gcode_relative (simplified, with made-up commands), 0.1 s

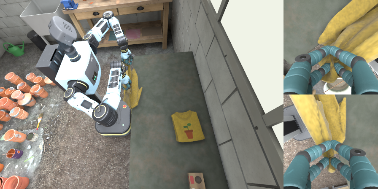R 330 -78 995, 3 0 -100, 96 -28 3, 0, tips 18 -4 131, 19 5 133, -19 6 129, -19 -10 131. L 321 205 942, 3 0 -100, -59 -80 -2, 0, tips 19 3 130, 19 -5 132, -19 -5 130, -19 12 131. Base. Camera 535 -618 1805, -10 50 -86, 99 0 -11

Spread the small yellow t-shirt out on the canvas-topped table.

T1 G91 G1 X0.5 Y-0.1 Z12.2 A0.1 B-0.5 C0.0 S0.0
T2 G91 G1 X2.1 Y0.2 Z12.9 A0.0 B-0.5 C-0.2 S0.0
